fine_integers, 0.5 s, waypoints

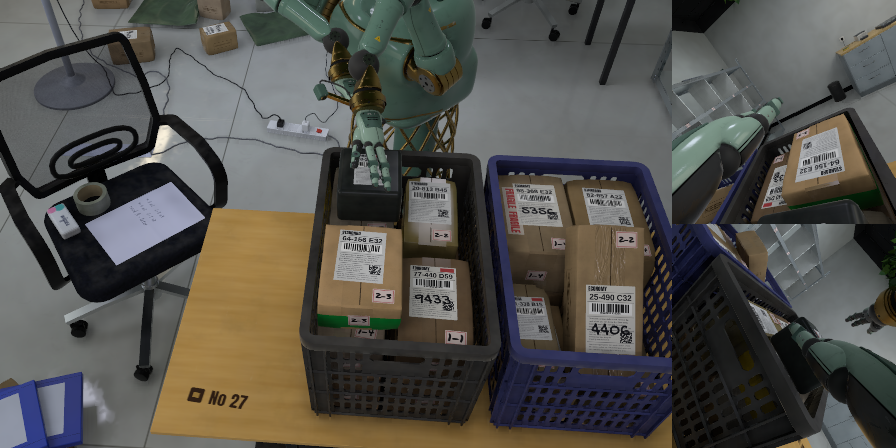R 296 169 277, 21 25 -94, 32 89 31, 23, tips 47 87 62, 22 118 85, 3 129 86. L 456 347 374, 38 21 -90, -33 -88 -34, 23, tips 51 -85 63, 22 -116 86, 3 -125 89. Camera 1054 954 1160, -45 -51 -73, -75 66 0
29633,16884,27661,5288,28953,4368,2326,4703,8749,6203,2207,11802,8462,318,12869,8613,45592,34663,37386,-27564,5642,-4846,2290,5104,-8519,6290,2216,-11615,8554,324,-12524,8916

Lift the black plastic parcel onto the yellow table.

29657,16866,27662,5293,28953,4363,2288,4694,8756,6209,2293,12051,8126,323,12866,8618,45606,34673,37419,-27567,5648,-4844,0,5489,-8084,6667,1943,-6731,8813,392,-7048,9378
